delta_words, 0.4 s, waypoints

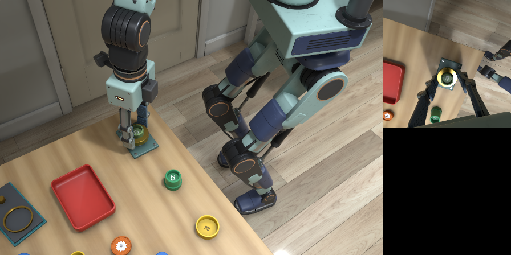R -92 685 543, 0 100 0, 38 0 93, 55. Base. Camera 722, 4 78 63, 100 -5 0

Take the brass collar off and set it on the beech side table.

R up 3 ccw 49 close 10 B500500500
